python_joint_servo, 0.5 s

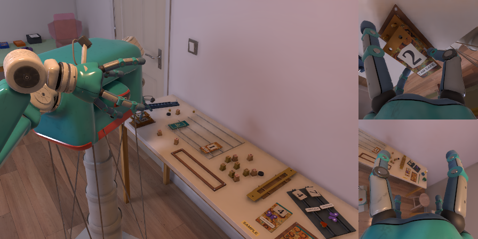R joints 33 72 23 122 -68 73 -80, 376 -285 621, 54 77 -34, 77 -61 -15, 126, tips 0 -73 123, 72 0 123, 0 72 123, -72 0 123. L joints -60 -7 43 129 40 -86 99, -86 462 62, 0 -1 -100, 89 -46 1, 53, tips 0 32 123, 91 0 113, 0 -34 123, -90 0 113. Torso joints 581. Base. Camera 728 -792 898, -35 79 -50, 90 43 5
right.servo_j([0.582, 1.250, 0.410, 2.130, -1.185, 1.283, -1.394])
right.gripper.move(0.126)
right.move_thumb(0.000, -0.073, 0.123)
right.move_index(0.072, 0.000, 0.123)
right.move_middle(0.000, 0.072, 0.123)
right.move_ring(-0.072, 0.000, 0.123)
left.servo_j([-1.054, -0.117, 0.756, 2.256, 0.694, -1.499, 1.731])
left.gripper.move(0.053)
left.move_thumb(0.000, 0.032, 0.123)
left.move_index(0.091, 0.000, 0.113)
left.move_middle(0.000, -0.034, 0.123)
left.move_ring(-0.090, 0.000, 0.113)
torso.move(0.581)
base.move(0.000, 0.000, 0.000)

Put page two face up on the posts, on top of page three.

right.servo_j([0.583, 1.249, 0.408, 2.131, -1.186, 1.282, -1.393])
left.servo_j([-1.024, -0.098, 0.774, 2.237, 0.692, -1.518, 1.731])
left.gripper.move(0.038)
left.move_thumb(0.000, 0.031, 0.123)
left.move_index(0.090, 0.000, 0.113)
left.move_middle(0.000, -0.031, 0.123)
